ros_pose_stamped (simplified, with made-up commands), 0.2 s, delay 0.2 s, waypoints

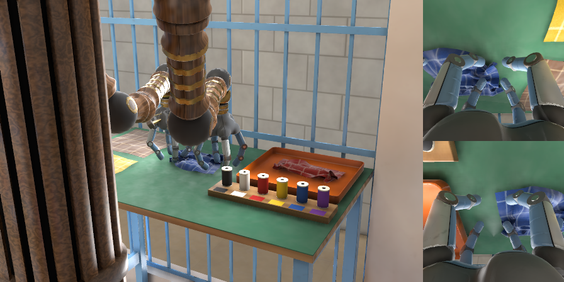R 658 29 7, 3 0 -100, 70 72 2, 80, tips 0 -50 179, 50 0 179, 0 50 179, -50 0 179. L 650 223 8, 3 0 -100, -72 70 -2, 60, tips 0 40 179, 40 0 179, 0 -40 179, -39 0 179. Base. Camera -643 -750 618, 80 50 -33, 52 -85 -2
right_pose: {position: {x: 0.6579, y: 0.0293, z: 0.0071}, orientation: {x: 0.377, y: 0.926, z: 0.005, w: 0.012}}
right_gripper: {position: 0.0803}
right_thumb: {thumb_x: 0.0000, thumb_y: -0.0502, thumb_z: 0.1788}
right_index: {index_x: 0.0499, index_y: 0.0000, index_z: 0.1787}
right_middle: {middle_x: -0.0001, middle_y: 0.0497, middle_z: 0.1790}
right_ring: {ring_x: -0.0499, ring_y: 0.0000, ring_z: 0.1791}
left_pose: {position: {x: 0.6499, y: 0.2230, z: 0.0082}, orientation: {x: -0.388, y: 0.921, z: -0.006, w: 0.013}}
left_gripper: {position: 0.0597}
left_thumb: {thumb_x: 0.0000, thumb_y: 0.0397, thumb_z: 0.1788}
left_index: {index_x: 0.0396, index_y: -0.0002, index_z: 0.1791}
left_middle: {middle_x: 0.0002, middle_y: -0.0396, middle_z: 0.1787}
left_ring: {ring_x: -0.0392, ring_y: -0.0003, ring_z: 0.1791}
base: {forward: 0.0000, left: 0.0000, turn_left: 0.000}

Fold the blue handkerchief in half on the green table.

right_pose: {position: {x: 0.6577, y: 0.0294, z: -0.0054}, orientation: {x: 0.377, y: 0.926, z: 0.000, w: 0.003}}
right_thumb: {thumb_x: 0.0000, thumb_y: -0.0500, thumb_z: 0.1785}
right_index: {index_x: 0.0508, index_y: 0.0000, index_z: 0.1786}
right_middle: {middle_x: -0.0001, middle_y: 0.0501, middle_z: 0.1787}
right_ring: {ring_x: -0.0502, ring_y: -0.0001, ring_z: 0.1784}
left_pose: {position: {x: 0.6494, y: 0.2230, z: -0.0028}, orientation: {x: -0.388, y: 0.922, z: 0.000, w: 0.005}}
left_gripper: {position: 0.0595}
left_thumb: {thumb_x: 0.0000, thumb_y: 0.0395, thumb_z: 0.1793}
left_index: {index_x: 0.0397, index_y: -0.0002, index_z: 0.1793}
left_middle: {middle_x: 0.0002, middle_y: -0.0400, middle_z: 0.1794}
left_ring: {ring_x: -0.0396, ring_y: -0.0003, ring_z: 0.1792}
base: {forward: 0.0002, left: 0.0000, turn_left: -0.001}
